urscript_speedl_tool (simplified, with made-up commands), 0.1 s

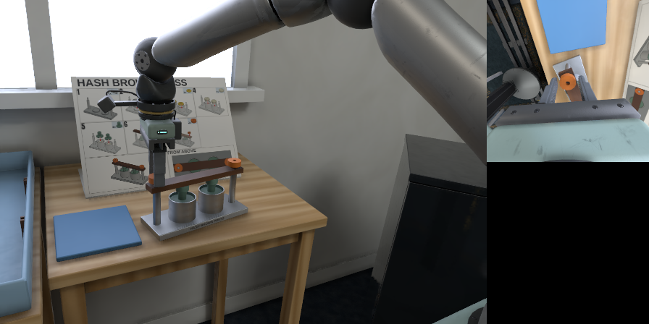R -149 295 663, 0 100 0, -39 0 92, 41. Base. Camera 421, 3 36 93, 100 -8 0

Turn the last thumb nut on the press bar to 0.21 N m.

speedl(in_tool([-0.004, 0.001, -0.003, 0.02, -0.06, -2.04]), a=5)
rq_move(159)
set_base([0.000, 0.000, 0.00])
